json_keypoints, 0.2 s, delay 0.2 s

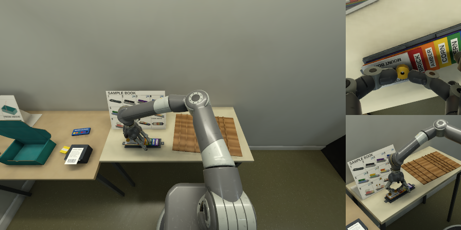R 503 420 53, 1 2 -100, -39 -92 -3, 15, tips 0 -22 158, 30 95 176, 0 17 160, -30 97 176. Base. Camera 17 157 893, 65 0 -76, 1 -100 0
{"arm": {"points": [501.2, 417.5, 172.7, 509.7, 436.5, 53.2, 496.0, 403.8, 52.3], "thumb": [0.0, -21.6, 157.9], "index": [30.3, 95.1, 176.3], "middle": [0.0, 17.2, 159.9], "ring": [-30.3, 96.8, 175.8]}, "base": [0.0, 0.0, 0.000]}

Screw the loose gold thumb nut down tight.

{"arm": {"points": [499.0, 419.4, 171.4, 511.1, 423.9, 51.7, 491.6, 417.1, 51.2], "thumb": [0.0, -16.6, 155.7], "index": [30.3, 94.9, 176.4], "middle": [0.0, 9.2, 156.1], "ring": [-30.3, 96.5, 176.0]}, "base": [0.1, 0.0, 0.000]}
